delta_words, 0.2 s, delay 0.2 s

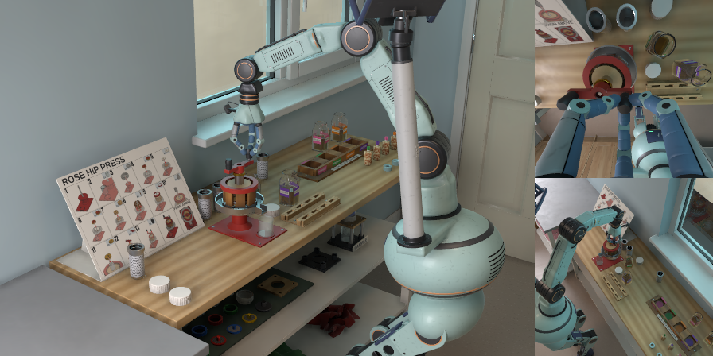R -50 799 2098, -1 100 -7, 95 3 32, 13, tips 0 -13 145, 13 8 145, -12 8 145. Base. Camera 1041, 0 39 92, 100 -1 0

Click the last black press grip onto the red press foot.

R down 5 away 1 open 26t500534474i460475457m539477458
